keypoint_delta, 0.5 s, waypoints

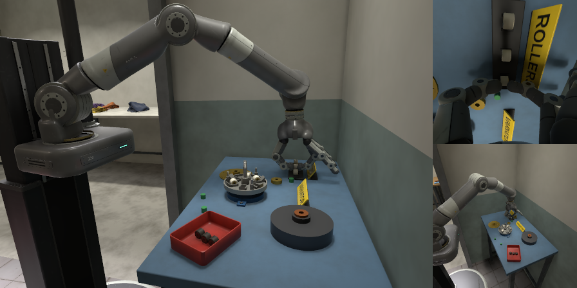R 258 334 866, 6 100 -2, 96 -6 -27, 8, tips 0 -18 158, 30 120 160, 0 14 159, -30 120 161. Base. Camera 361, -1 26 97, 100 4 0

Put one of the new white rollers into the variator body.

R464438469494498488479501493t500505498i500489508m500493497r500488508 B500500500
